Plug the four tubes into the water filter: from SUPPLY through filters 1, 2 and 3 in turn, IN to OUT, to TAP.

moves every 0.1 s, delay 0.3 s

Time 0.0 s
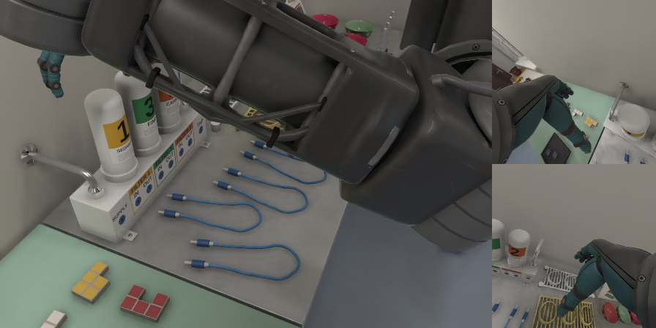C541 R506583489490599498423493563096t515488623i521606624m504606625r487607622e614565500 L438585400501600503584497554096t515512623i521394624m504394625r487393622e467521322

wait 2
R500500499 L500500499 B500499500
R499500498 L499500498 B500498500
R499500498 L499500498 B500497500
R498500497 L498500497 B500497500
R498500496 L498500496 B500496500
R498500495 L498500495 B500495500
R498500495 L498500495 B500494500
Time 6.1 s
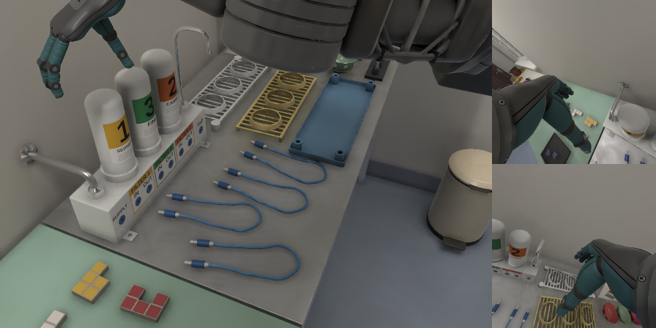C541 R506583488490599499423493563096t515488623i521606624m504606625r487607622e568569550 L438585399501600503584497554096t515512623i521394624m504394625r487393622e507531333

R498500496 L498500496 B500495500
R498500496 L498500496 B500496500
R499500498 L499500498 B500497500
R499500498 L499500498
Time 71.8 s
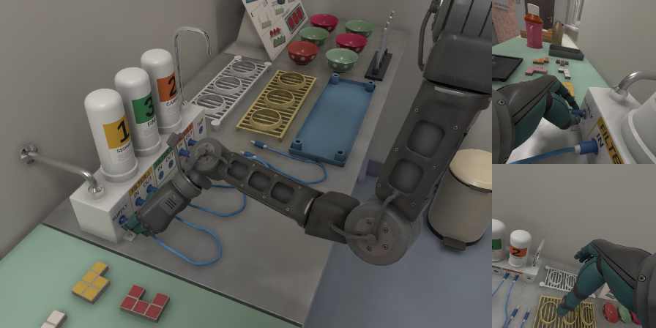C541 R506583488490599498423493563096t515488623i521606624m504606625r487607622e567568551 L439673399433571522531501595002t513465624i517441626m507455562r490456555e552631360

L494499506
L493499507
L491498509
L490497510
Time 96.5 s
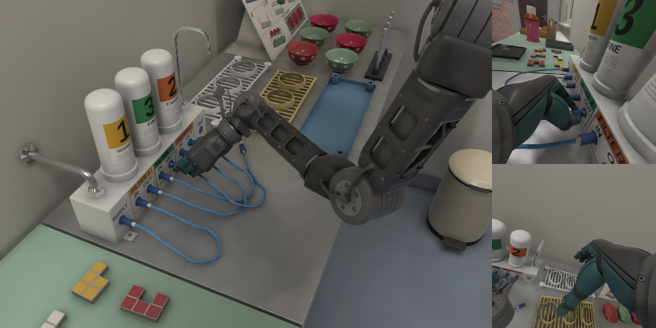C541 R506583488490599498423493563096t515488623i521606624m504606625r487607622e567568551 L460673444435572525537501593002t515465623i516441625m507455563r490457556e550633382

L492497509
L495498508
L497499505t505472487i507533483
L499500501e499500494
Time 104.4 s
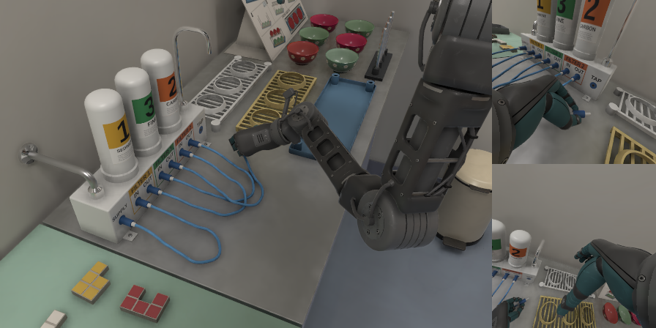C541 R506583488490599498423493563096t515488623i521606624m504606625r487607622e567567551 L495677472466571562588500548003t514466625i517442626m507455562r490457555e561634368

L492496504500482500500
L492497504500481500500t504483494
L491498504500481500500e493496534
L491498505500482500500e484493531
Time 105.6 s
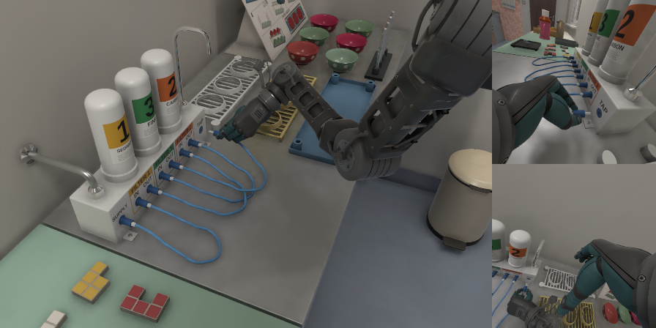C541 R506583488490599499423493563096t515488623i521606624m504606625r487607622e567568551 L483672475432570522530500595003t515467624i516442626m507455562r490457555e555630406

L499500501e493498500
hold
hold
hold
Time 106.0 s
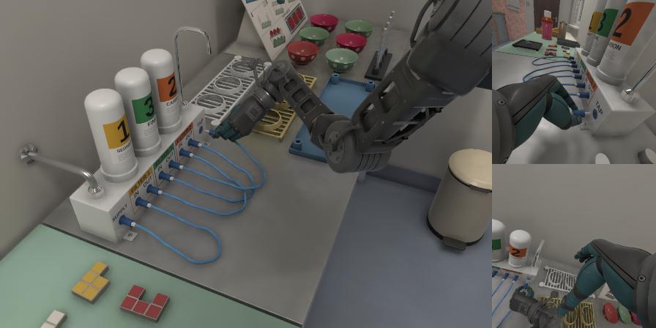C541 R506583488490599498423493563096t515488623i521606624m504606625r487607622e567567551 L481672476432571520528500596003t515467624i516442626m507455562r490457555e551628408

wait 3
L498500500500502500500
L496501501500505500500t504483494e491500492
L494501502e488498495
L492499503e489496501
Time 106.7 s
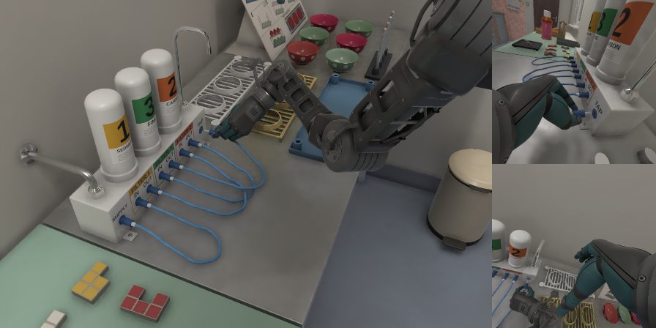C541 R506583488490599498423493563096t515488623i521606624m504606625r487607622e567567551 L481672476432571520528500596003t515467624i516442626m507455562r490457555e550628408

L492499504e490495503
L493500503e490495503
L495500502e491496502
L495500502t504480493i503519492e492496502
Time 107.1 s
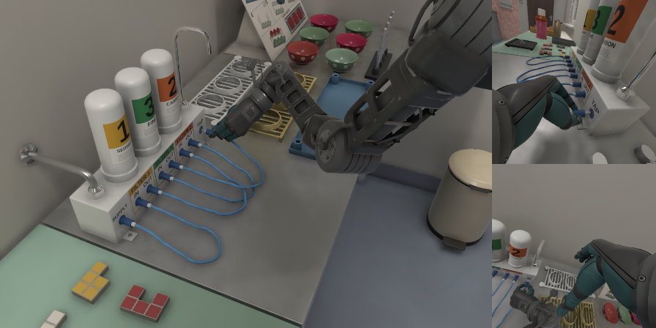C541 R506583488490599498423493563096t515488623i521606624m504606625r487607622e567568551 L479673477433571523533500595003t516466624i516442626m507455562r490457555e546627406

L495499503t505477491i504523490e493496502
L495499503t505474489i505526488e493496502
L496500503t506471487i506528486e493496502
Lt505469486i505532484e493496502
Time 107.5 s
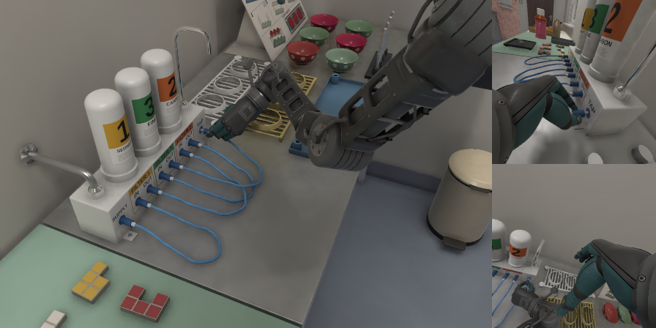C541 R506583488490599498423493563096t515488623i521606624m504606625r487607622e567568551 L477673478433571523532500595003t516466624i516441626m507455562r490457555e542626407

L496499503t506468485i507533483
L495499503e493496501
L494499505t506468485e491494503
L492498506e492494505
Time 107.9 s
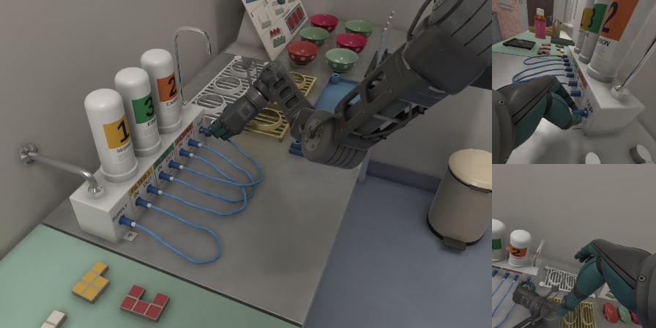C541 R506583488490599498423493563096t515488623i521606624m504606625r487607622e567567551 L476673479433571523532500595002t516465624i516441626m507455563r490457555e539624407

L490497507e497496506
L489497508e500497507
L490497509t504468485i507534482e501497507
L491497509
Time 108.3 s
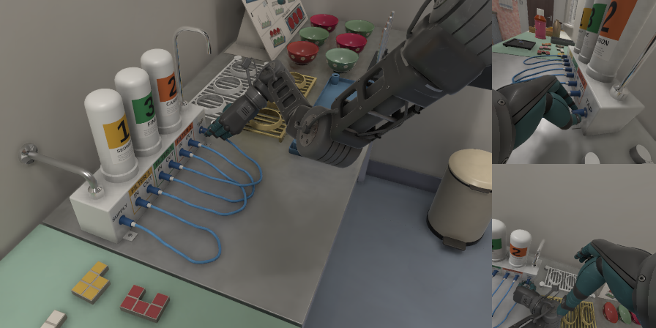C541 R506584488490599498423493563096t515488623i521606624m504606625r487607622e567568551 L476673479433571522532500595002t515465624i516441626m507455563r490457555e537622408

L493498506
L499501500
L501501498
L502501498500501500500
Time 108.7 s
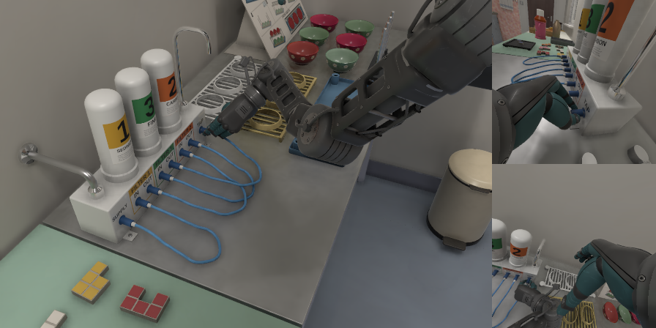C541 R506584487490599498423493563096t515488623i521606624m504606625r487607622e567567551 L474672480433571522532500595001t513463623i515440626m507455563r490457555e537622409

L502502498t504472487i506531484
Lt503479492i504524490m500500499
L502501499
Lt503476490i504527488
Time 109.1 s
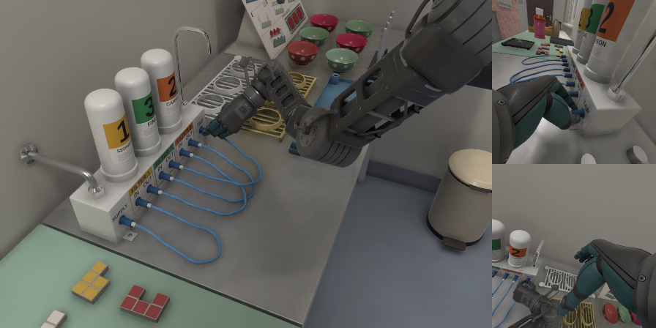C541 R506583488490599498423493563096t515488623i521606624m504606625r487607622e567567551 L474672479433571523533500595001t514464624i516440626m507455563r490457555e537623408

Lt501483494i501518493
Lt500494498i500506498
Lt500501500i500499500
L501501500t501503500i501497500
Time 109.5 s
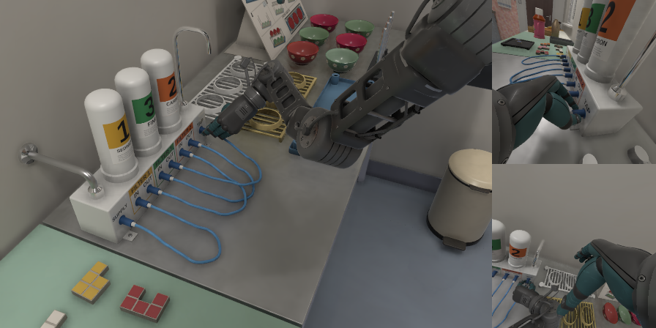C541 R506583488490599498423493563096t515488623i521606624m504606625r487607622e567567551 L475673479433571523533500594002t515465624i517441626m507455562r490457555e538623407

Lt500504500i500495500
Lt500506500i499494499m500501505r500502504
Lt500504500i498496499m500501506r500503506
Lt500502500i498499499m500503508r500503507
L500499500i499501500m499501507r500501506
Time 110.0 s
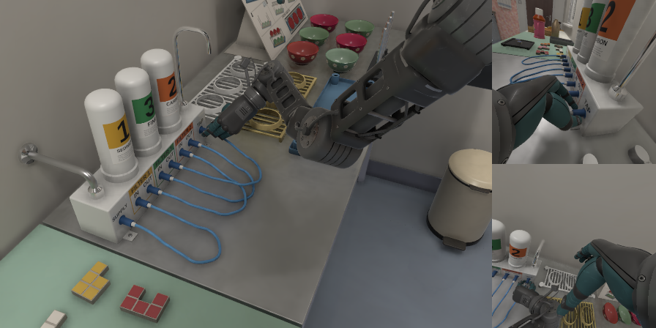C541 R506583488490599498423493563096t515488623i521606624m504606625r487607622e567567551 L475673479433571523533500594007t515468624i517437626m507455562r490457555e538623407

L504493498m500502504r500500505
L509486496m500500502
L516479492m500499502
L523475489m500499502
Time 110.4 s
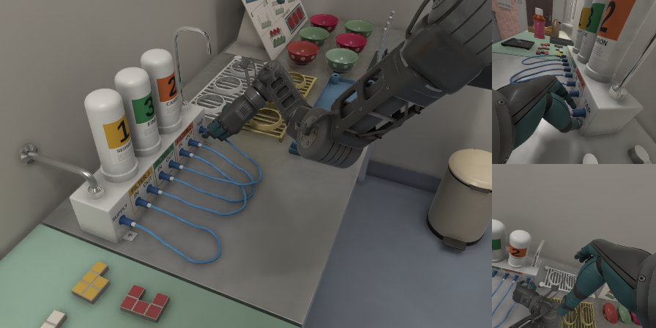C541 R506583488490599498423493563096t515488623i521606624m504606625r487607622e567567551 L475673479433571523533500594011t515472624i515434625m507458570r490460563e538623407

L528475487e518513484
L529478487m500499501e527515487
L527482489e527513490
L521485491e523509493
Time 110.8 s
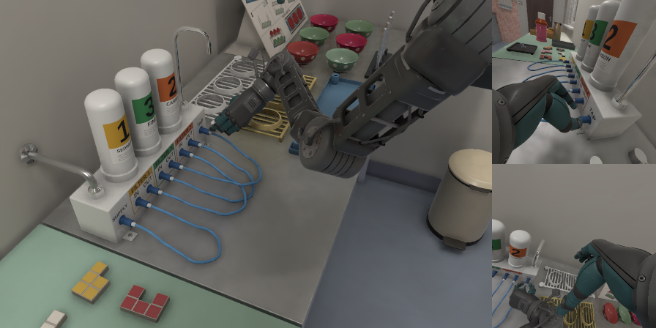C541 R506583488490599498423493563096t515488623i521606624m504606625r487607622e567567551 L481664476433571523533500594011t515472624i515434625m507457573r490460566e539626401

L514490493e518506496
L509494495e513504498
L505497498
hold
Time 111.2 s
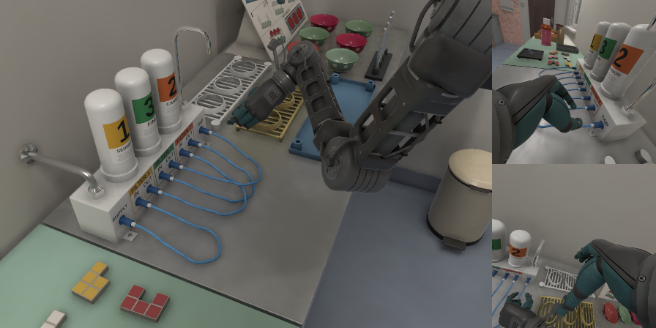C541 R506583488490599498423493563096t515488623i521606624m504606625r487607622e567568551 L493656471434571524533500594011t515472624i515435625m507456574r490460566e549631397

hold
hold
hold
hold
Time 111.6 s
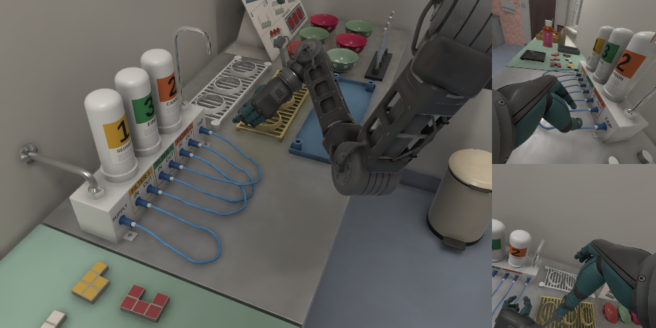C541 R506583488490599498423493563096t515488623i521606624m504606625r487607622e567568551 L495654470433571523533500594011t515472624i515435625m507456574r490460566e553632396

hold
hold
hold
hold
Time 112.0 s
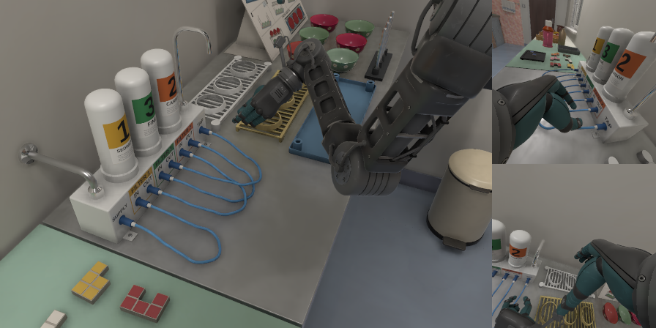C541 R506583488490599498423493563096t515488623i521606624m504606625r487607622e567568551 L495654470433571523533500594011t515472624i515435625m507456574r490460566e553632396

hold
hold
hold
hold
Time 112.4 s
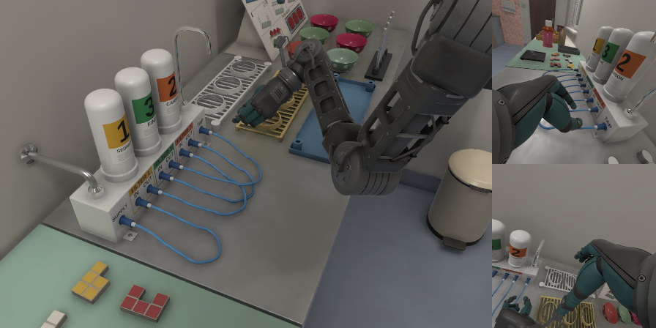C541 R506583488490599498423493563096t515488623i521606624m504606625r487607622e567568551 L495654470433571523533500594011t515472624i515435625m507456574r490460566e553632396

done
